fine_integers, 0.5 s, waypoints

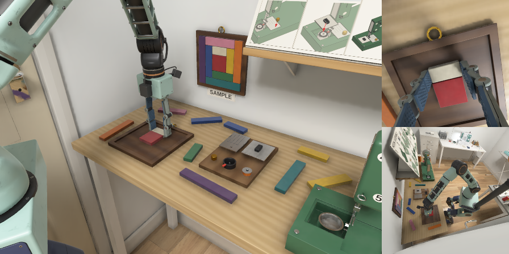R 424 327 793, 0 0 -100, 47 -88 0, 55. Base. Camera 202 -432 1248, 35 79 -51, 91 -42 -3
42350,32740,79300,-30477,-7537,-36,5465,0,0,0

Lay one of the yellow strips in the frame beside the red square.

42349,32739,79203,-30484,-7536,-15,9782,8,-13,0
